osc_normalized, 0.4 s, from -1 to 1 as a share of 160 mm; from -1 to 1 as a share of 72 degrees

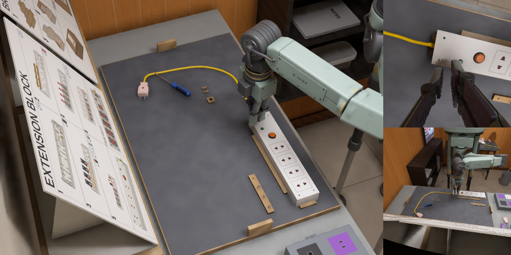R 582 17 90, 0 0 -100, -28 96 0, 12. Base. Camera 972 861 1124, -17 -63 -76, -96 28 -2

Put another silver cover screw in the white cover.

[0.065, 0.268, 0.001, 0.000, 0.000, 0.575, 0.81, 0.000, 0.000, 0.000]
